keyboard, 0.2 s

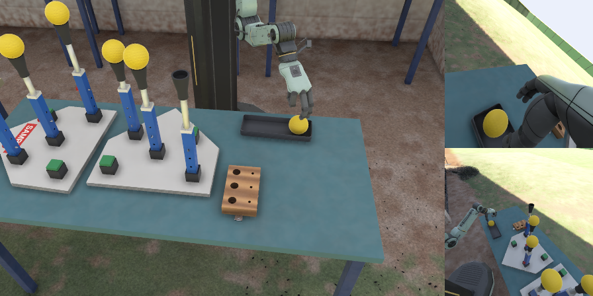R 243 851 1061, 0 100 -1, 31 -1 -95, 89, tips 20 2 149, 31 110 150, 8 111 150, -13 48 79. Base. Camera 991, -2 71 71, 100 3 0

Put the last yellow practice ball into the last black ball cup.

> d13 f21 w7 i1 q1
